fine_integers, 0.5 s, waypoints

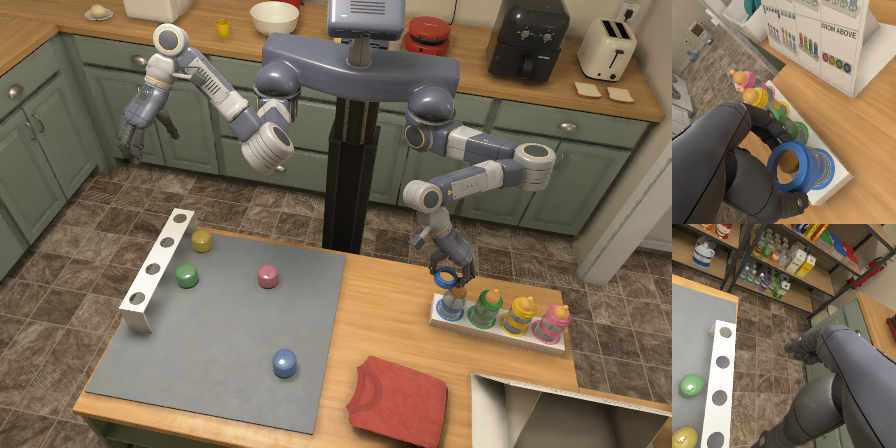R 400 -414 405, 0 0 -100, 91 -42 0, 96, tips 15 -12 123, 21 106 124, 4 106 125, -13 107 122, -28 104 102. L 446 312 186, 0 0 -100, -25 -97 0, 50, tips 15 -13 124, 24 -78 125, 6 -78 125, -10 -42 56, -22 -42 51. Base. Camera 1198 104 1113, -68 -7 -73, -17 98 7
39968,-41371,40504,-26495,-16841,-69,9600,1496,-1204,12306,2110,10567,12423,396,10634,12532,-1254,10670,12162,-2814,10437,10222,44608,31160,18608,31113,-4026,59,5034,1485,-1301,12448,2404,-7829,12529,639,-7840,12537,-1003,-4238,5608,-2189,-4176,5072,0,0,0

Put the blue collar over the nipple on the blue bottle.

40001,-41388,40489,-26493,-16837,-71,9600,1492,-1200,12307,2112,10562,12425,393,10631,12533,-1256,10666,12164,-2815,10434,10224,43539,35528,18325,31333,-1643,7,3587,1698,-4574,11740,2191,-6100,12226,610,-6190,12109,-954,-4109,5744,-2140,-4183,5096,-18,34,8
